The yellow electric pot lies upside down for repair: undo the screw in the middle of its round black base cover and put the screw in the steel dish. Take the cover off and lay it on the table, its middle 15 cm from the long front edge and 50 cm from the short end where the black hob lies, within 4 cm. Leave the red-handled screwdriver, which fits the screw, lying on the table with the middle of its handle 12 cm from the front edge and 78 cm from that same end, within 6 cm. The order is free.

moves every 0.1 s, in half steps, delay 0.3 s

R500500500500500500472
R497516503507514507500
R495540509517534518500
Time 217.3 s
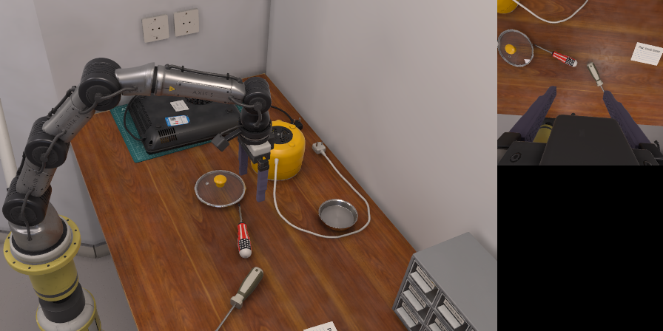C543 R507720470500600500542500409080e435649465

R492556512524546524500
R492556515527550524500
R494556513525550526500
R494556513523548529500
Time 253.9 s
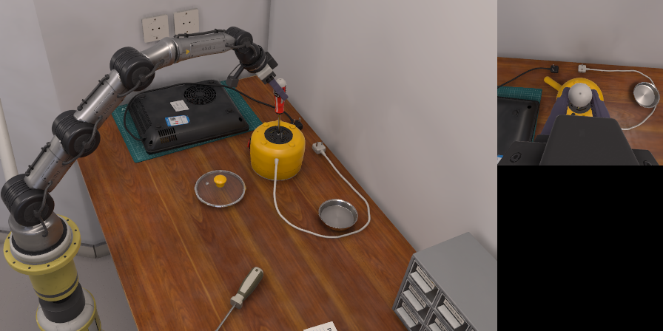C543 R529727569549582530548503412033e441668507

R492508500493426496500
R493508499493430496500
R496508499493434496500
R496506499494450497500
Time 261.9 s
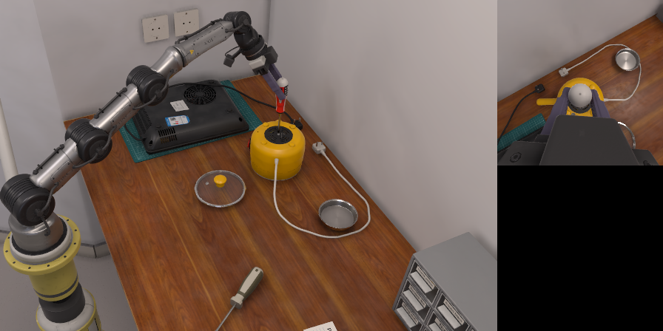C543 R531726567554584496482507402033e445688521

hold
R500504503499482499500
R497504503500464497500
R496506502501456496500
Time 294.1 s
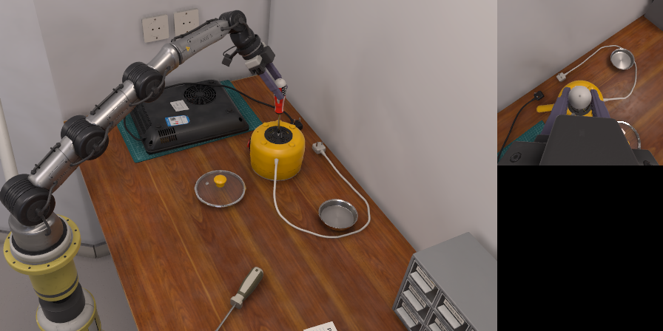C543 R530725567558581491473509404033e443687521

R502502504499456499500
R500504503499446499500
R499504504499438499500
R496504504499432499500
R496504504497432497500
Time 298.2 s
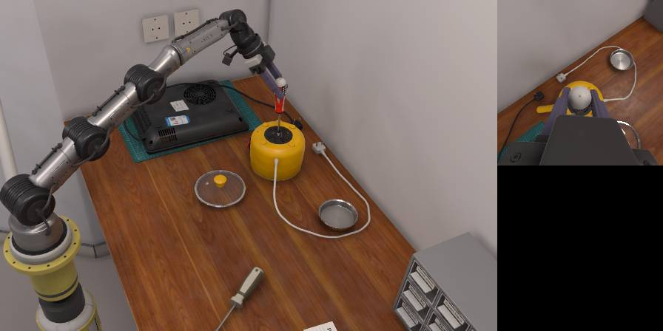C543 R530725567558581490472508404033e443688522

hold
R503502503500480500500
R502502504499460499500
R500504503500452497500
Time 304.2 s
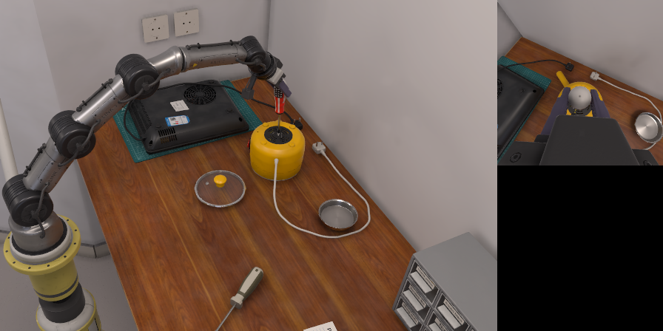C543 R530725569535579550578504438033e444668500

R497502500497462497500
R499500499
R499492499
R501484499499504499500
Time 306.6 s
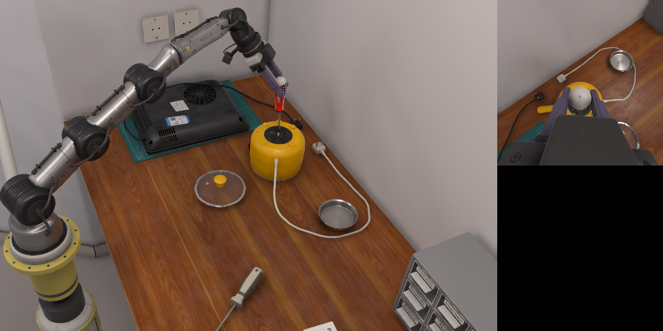C543 R531723566559581491473509404033e444688522

hold
R500502500
hold
hold
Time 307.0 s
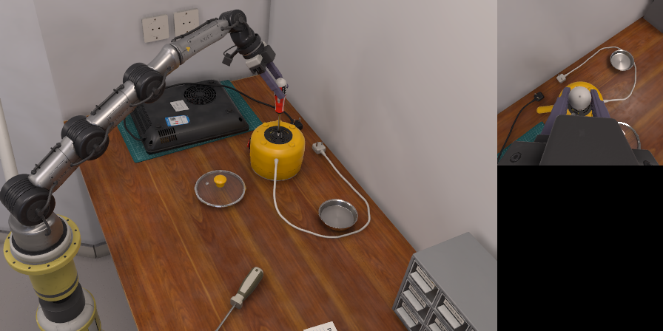C543 R531725566558581491473509404033e443687522

R501502501499480499500
R502502504499460499500
R500504503499454499500
R497504506497444497500
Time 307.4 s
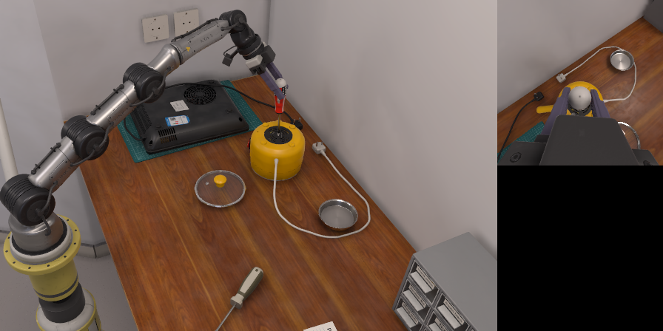C543 R531725567559581492475508404033e443687521

R497504506497434497500
R496504504496432499500
R496504504496436499500
R496504504496436499500
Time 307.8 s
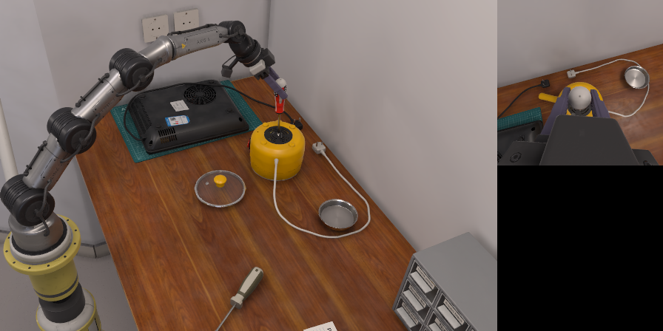C543 R531725567559579515515507401033e439672512

R496504504494434500500
R495504503493432499500
R495504503494430497500
R493504502494430497500
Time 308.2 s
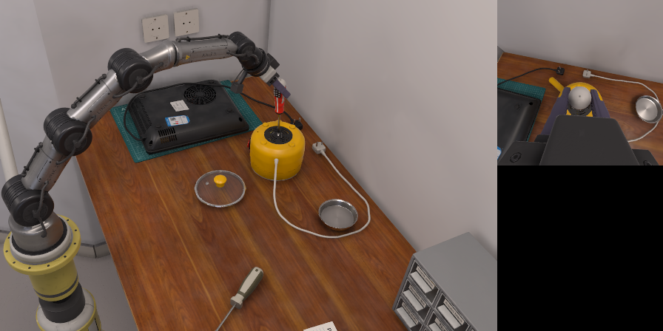C543 R530725568547579540560506420033e440666503

R496504502494434497500
R496504502494440497500
R496502499497462497500
R499498499
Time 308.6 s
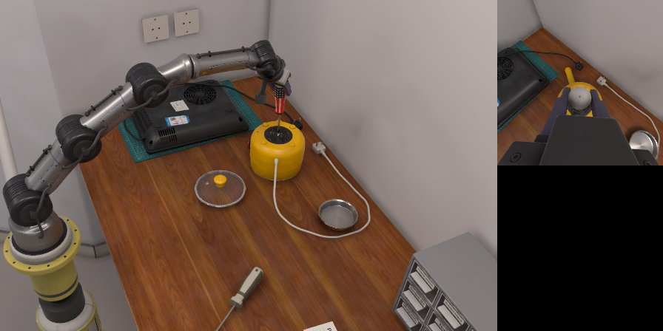C543 R529725569523579557591503460033e449673499

R500492500
R500484500499504499500
R501484501500524500500
R504492501501544501500
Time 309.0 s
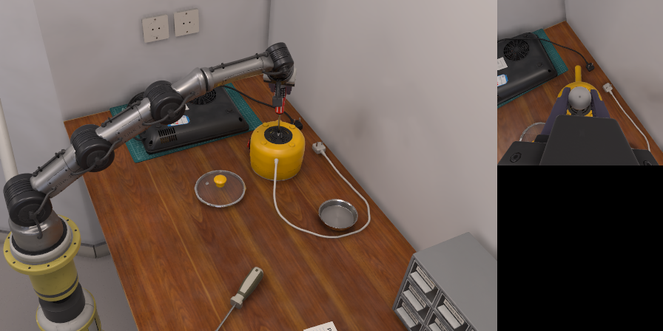C543 R529725569510580559598502481033e458685499

R506496500501556501500
R504498498501562501500
R505498497501568501500
R504498496503570503500
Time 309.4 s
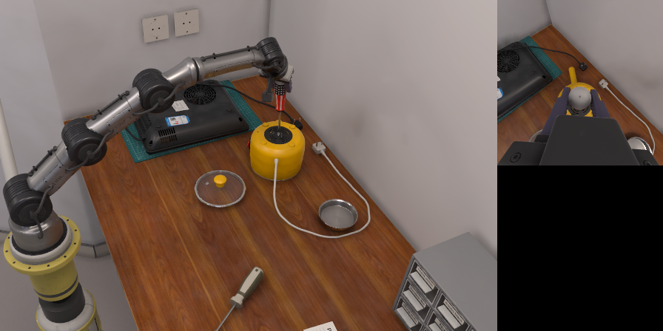C543 R529722569523580556591502459033e452677499

R504498496503570503500
R504500496503570503500
R503502494503570503500
R502500491504572501500
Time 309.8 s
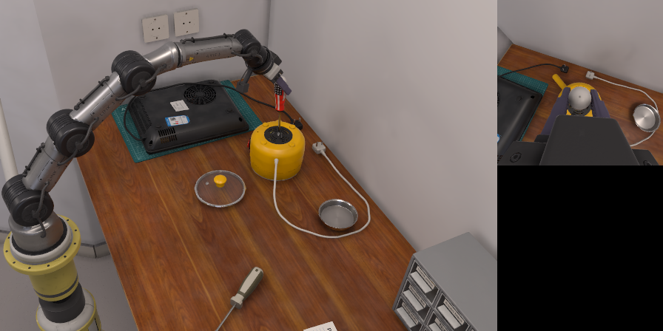C543 R530722569546579539560505420033e442667502

R501498493503566500500
R501498496501554501500
R501500496501546501500
R501500496501542501500
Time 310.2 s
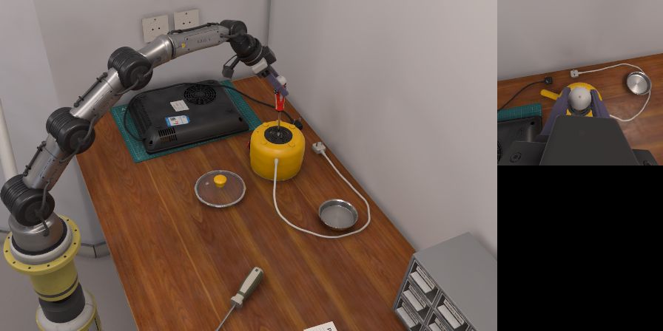C543 R531722567559580513512507401033e439670510

R501502496501536501500
R499506499501520501500
R499508499
R500506500
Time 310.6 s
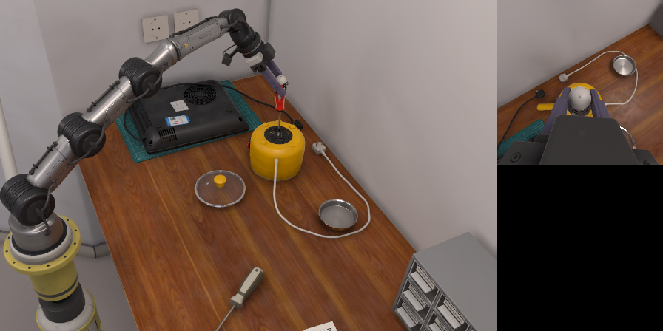C543 R531722566559580493478508403033e442682519

R501506501
R501506501
R500506500
hold
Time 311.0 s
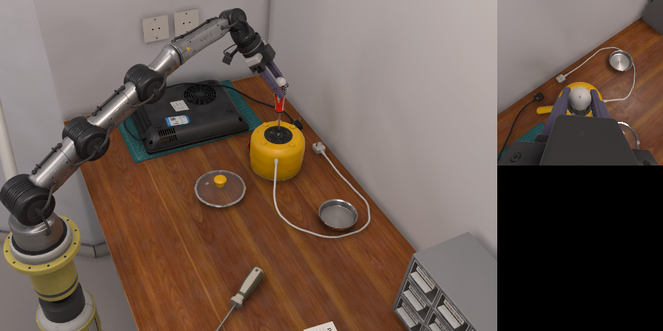C543 R531724566559580490472508404033e444689522

hold
R501500501499480499500
R502502504499462499500
R500504503499454499500
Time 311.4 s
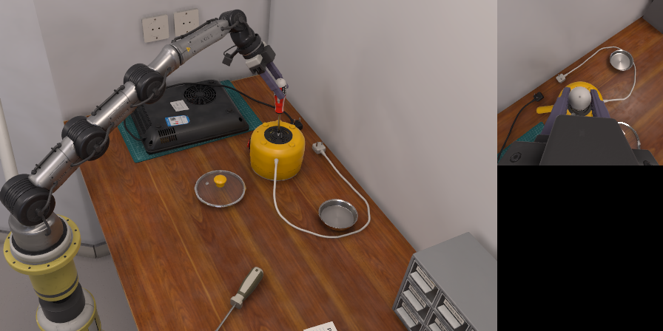C543 R531725566558581490472508404033e443688522

R497504506497444497500e485430454
R497504506497436497500
R496504504496432499500
R496504504496432499500
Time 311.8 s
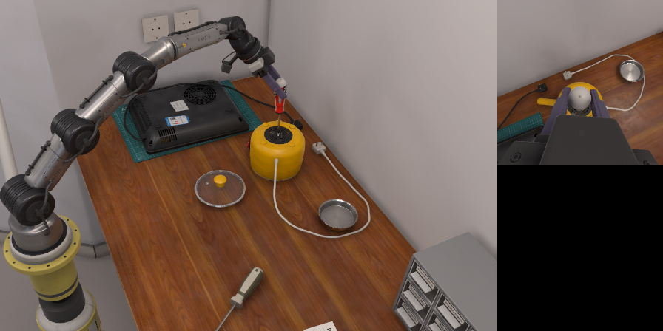C543 R531724567560580507501508400033e440676515

R495504503496434499500
R495504503496436499500
R495504503494434497500
R495504503494430497500
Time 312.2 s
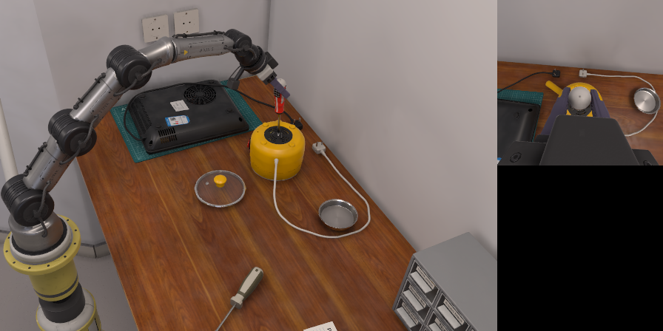C543 R530724568551579534549506413033e440666505

R495504503494430497500
R496504502494434497500
R496504502494440497500
R496502499497462497500
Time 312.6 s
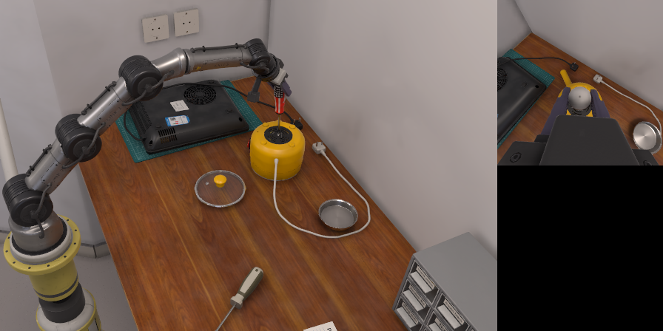C543 R530724569533579552582504442033e446669499

R499500499497486497500
R499492499
R499484499499502499500
R503484500500520500500
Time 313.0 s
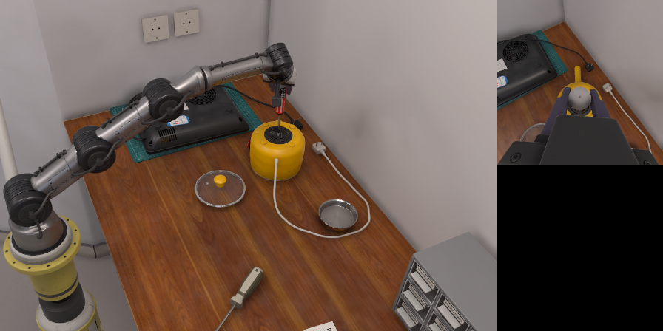C543 R529724569511579560598502480033e457683499

R506492503501542501500
R504496501501556501500
R504498498501562501500
R505500497501568501500
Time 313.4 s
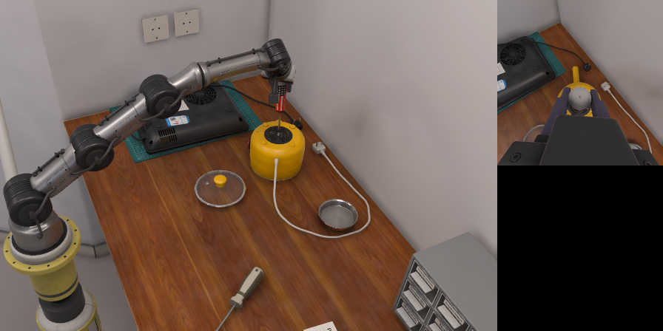C543 R529722569516580558595502470033e456680499

R504498496503570503500
R504498496503570503500
R504498496503570503500
R503500494503570503500
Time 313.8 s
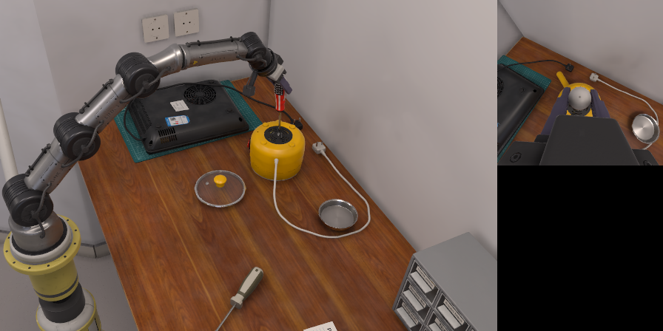C543 R530722569541579545571504429033e445668500

R504498493504572501500
R502500491503568500500
R501500493501556501500
R501500496501546501500
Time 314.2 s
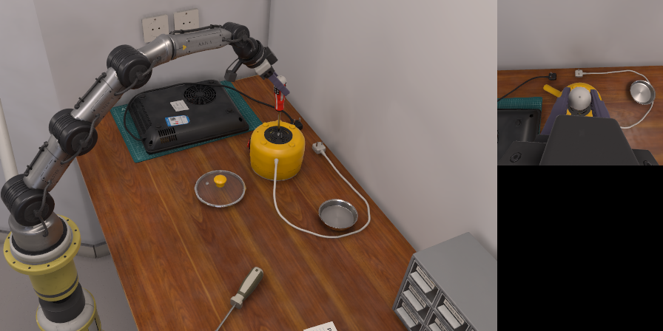C543 R531722568557580521526506404033e439667507

R501500499501542501500
R500502497501536501500
R497506497501520501500
R499506499
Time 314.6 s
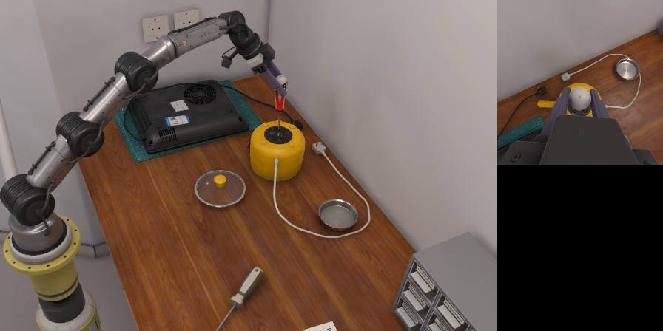C543 R531722567560580500489508401032e441677517

R500506500
R501508501500500500500
R501506501
R500506500
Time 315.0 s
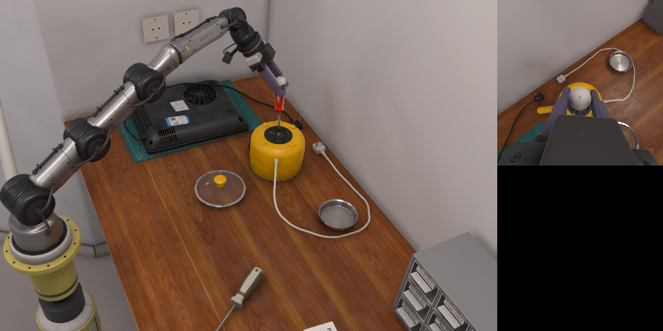C543 R531723566559580490473508404032e443688522

hold
hold
R503500503499480499500
R502502504499462499500
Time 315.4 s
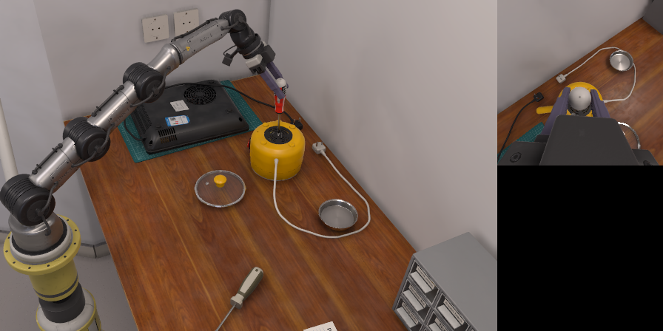C543 R531724566559580490473508404032e443687522

R500502503499454499500
R497502506499446499500
R497504506499436499500
R497504506497432500500
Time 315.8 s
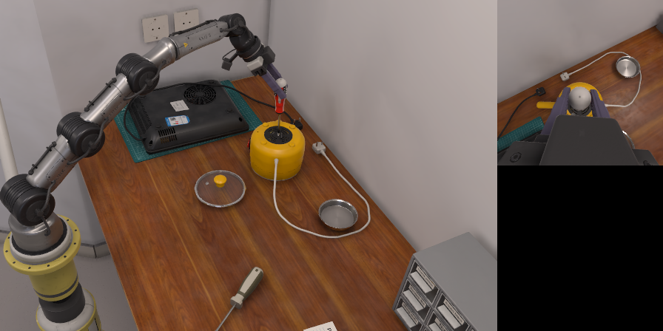C543 R531724567560580501491508401033e441678517

R496504504496432502500
R495504506494432500500
R493504505494434500500
R495504503496432499500
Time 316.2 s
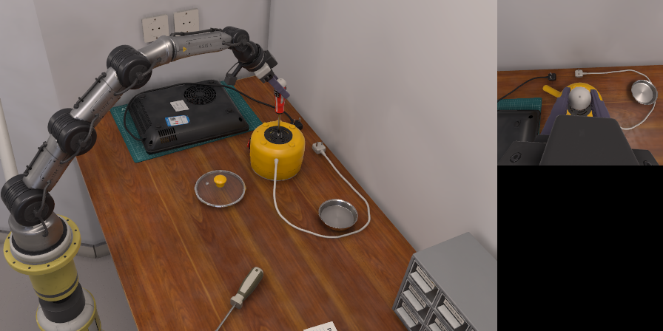C543 R531724568555579528538507408033e439667507

R493504502496428499500
R493504502494430497500
R495504503494438497500
R496504502496444499500
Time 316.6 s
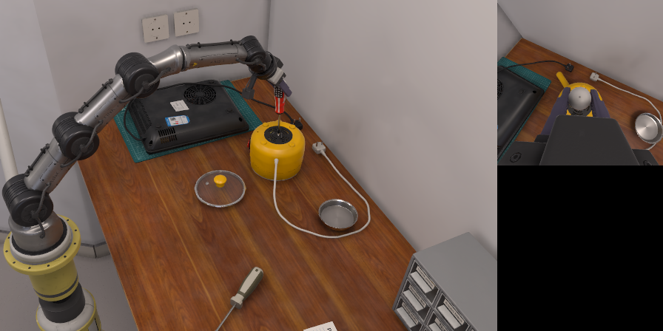C543 R530724569535579550578505438033e444667500

R497502500496462499500
R497500500499484499500
R499494499499496499500
R499486499
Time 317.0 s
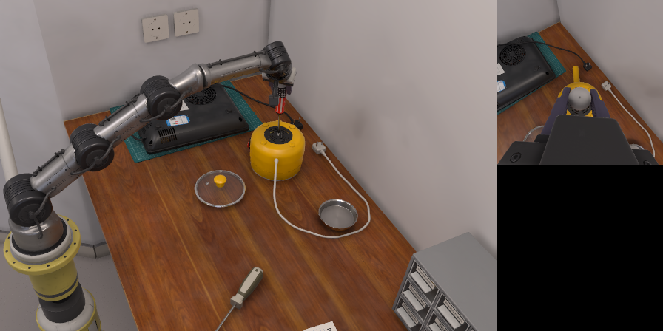C543 R529724569511580559597503477033e456681499

R500484500500514500500
R503492503501534501500
R504496501501544501500
R504498498501548501500
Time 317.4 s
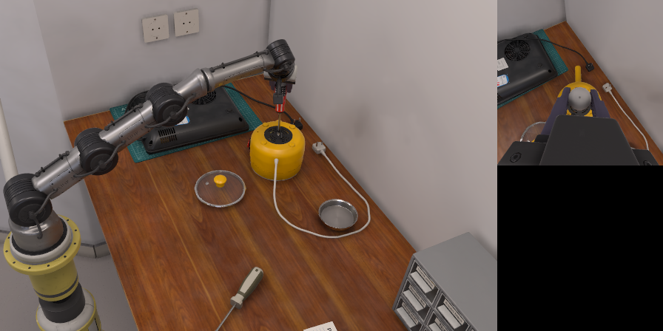C543 R529723569511580559598502480032e459686500

R505496497501558501500
R507498495501568501500
R505500497501570501500
R504498496501570501500
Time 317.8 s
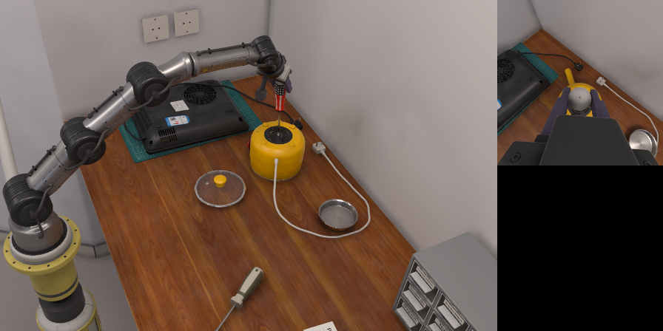C543 R530722569529579553585504448033e450673499

R503498494503570503500
R503498494503570503500
R504500493503572503500
R502500491501566501500
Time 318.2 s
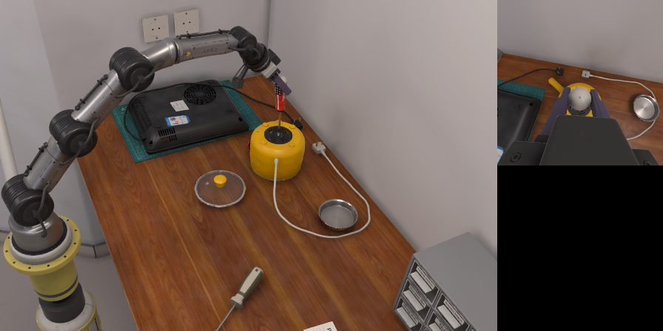C543 R531722568551579533548505412033e441666503

R501500493503552500500
R501500496503542500500
R501500499501538501500
R500502497501534501500
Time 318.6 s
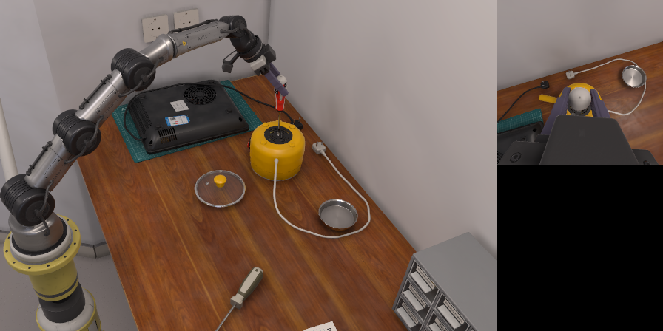C543 R531722567560580506500507400032e440673513

R497506497500520500500
R499506499
R500506500500502500500
R501508501
